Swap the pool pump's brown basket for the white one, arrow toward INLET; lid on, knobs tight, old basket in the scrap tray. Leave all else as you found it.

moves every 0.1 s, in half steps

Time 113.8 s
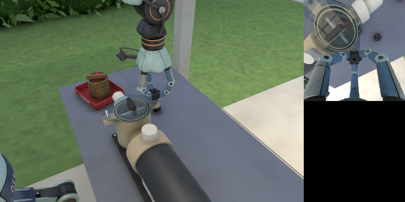C539 R499598380500600500573500568025t500480645i518510645m481511645e433486350

R502502498500618500500
R502502498500620500500
R502502498500622500500
R500502498500620500500
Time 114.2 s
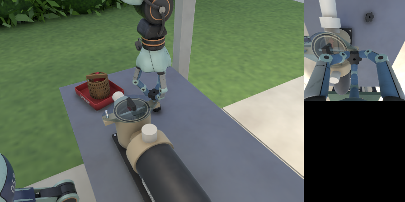C539 R499598381500600500599500486025t500480645i518510645m481511645e433486350

R501502496500622502500
R501502496500620502500
R499502496498620500500
R498502498498620500500
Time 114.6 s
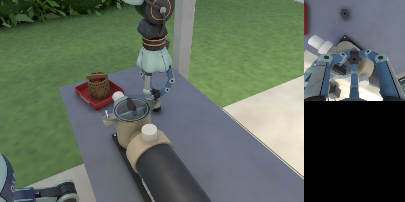C539 R499598381500600500560500420025t500480645i518510645m481511645e433486350

R498502498500620500500
R497502497500620500500
R497502497500620502500
R497502497500618502500
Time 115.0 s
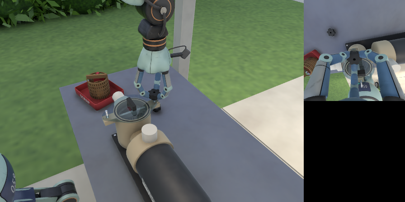C539 R499598380500600501475501403025t500480645i518510645m481511645e433486350

R496502499498612500500
R496502499498602500500
R496502501500564502500
hold
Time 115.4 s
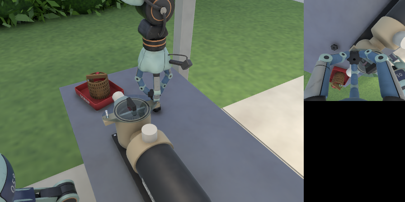C539 R499598380500600501418500442025t500480645i518510645m481511645e433486350

R496502501500504500500
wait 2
R496500501t500525485i467484477m532479476
R496498501t500509496i487494494m512492494
R496498501500496502500t500499500i501500500m499500500
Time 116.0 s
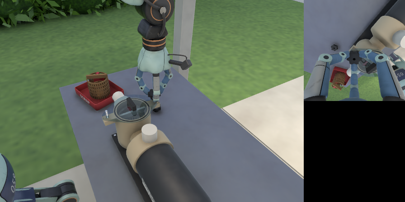C539 R499598380500600501418501442027t500479645i518510646m480511646e433486350

R498498502500486500500t500497500i502501500m498502500
R498498502500446500500t500496500i504502500m496503500
R498498502500404500500t500490500i509505500m492505500
R500500500500386500500t500489501i509506501
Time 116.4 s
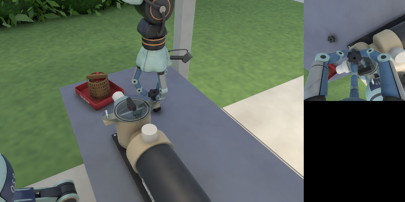C539 R499598380500600500456500410041t500471646i525514646m475514646e433486350

R500500500500380500500t500492501i506504501
R500500500500380500500t500498501
R500500500502382500500
R500500500502382500500
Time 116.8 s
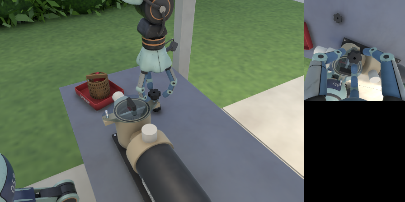C539 R499598380500600500543500410050t500467647i529516647m471517646e433486350

R500500500500382500500
R500500500500380500500
R500500500500382500500
R500500500502380500500
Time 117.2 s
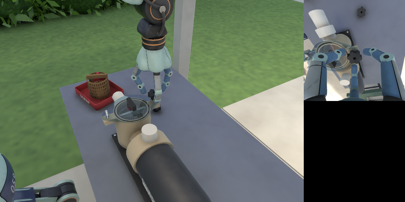C539 R499598380500600500597500477050t500467647i529516647m471517646e433486350

R500500500502380500500
R500500498500380500500
R500500500500382500500
R500500500500380500500
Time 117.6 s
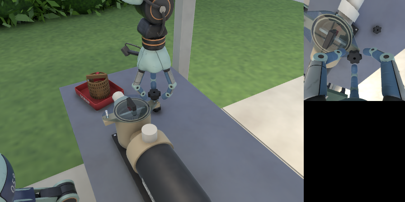C539 R499598380500600500585500552050t500467647i529516647m471517646e433486350

R500500500500380500500
R500500500500380500500
R500500500500382500500
R500500500500382500500
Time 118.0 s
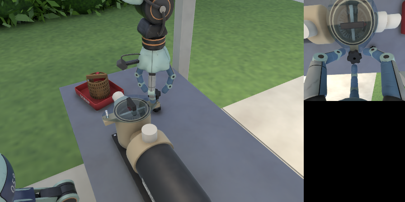C539 R499598380500600500501500600050t500467647i529516647m471517646e433486350

R500500500502380500500
R500500500502380500500
R500500500500384500500
R500500500500404500500
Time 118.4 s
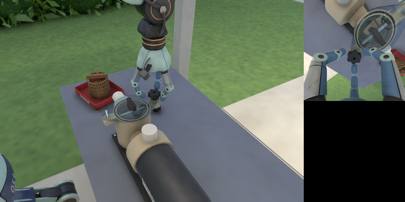C539 R499598380500600500424500566050t500467647i529516647m471517646e433486350

R500500500500428500500
R500500500500458500500
hold
hold
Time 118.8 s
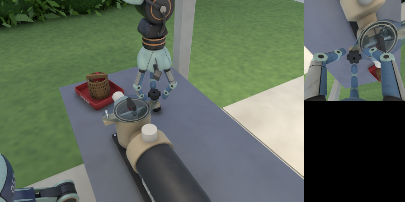C539 R499598380500600500410500544050t500467647i529516647m471517646e433486350

R500500500500502498500t500506500i495497500m504498501
R500500500500504498500t500512500i489494500m510495501
R500500500500508500500t500512500i489494500m510494500
R500500500500518500500t500512500i489494500m511493500
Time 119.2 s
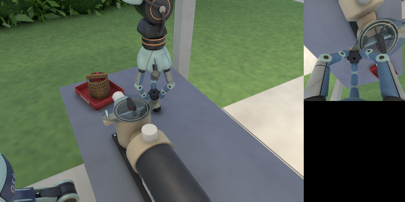C539 R499598380500600500412500548031t500477647i520511647m479512647e433486350

R500500500500556500500t500504499i496497498m505497498
R500502500500596500500t500516491i480488487m520488488
R500502500500616500500t500529481i465480471m534480472
R500500500500620500500t500535475i460478463m539477464
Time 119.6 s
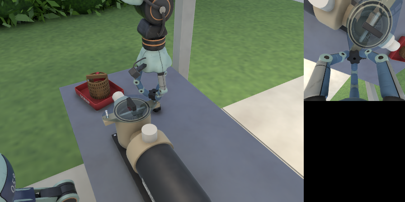C539 R499598380501600500465500594026t500479646i518510646m482510646e433486350

R498498500500618500500t500533477i461478465m538478466
R498498502500618500500m538479467
R500498502500620500500t500532479
R500498502500620500500
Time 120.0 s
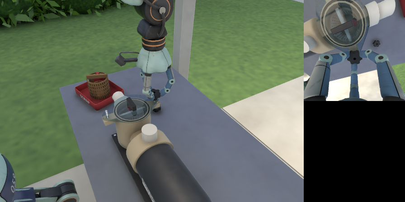C539 R499598380500600500551500586025t500480645i518511646m482510645e433486350

R500498502500620500500
R500498502500620500500
R500498502500620500500
R500498500500618500500
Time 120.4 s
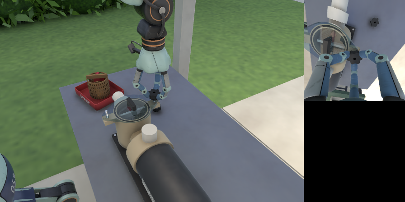C539 R499598380500600500597500524025t500480645i518511646m482510645e433486350

R502498500500618500500
R502498500500618500500
R502498500500618500500
R502498500500620500500
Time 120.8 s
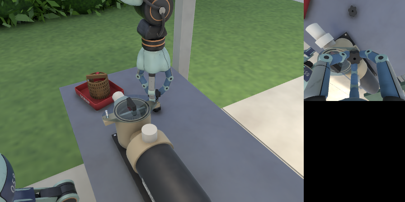C539 R499598380500600500572500431025t500480645i518511646m482510645e433486350

R502498500500618500500
R500498500500618500500
R500498500500620500500
R500498498500620500500
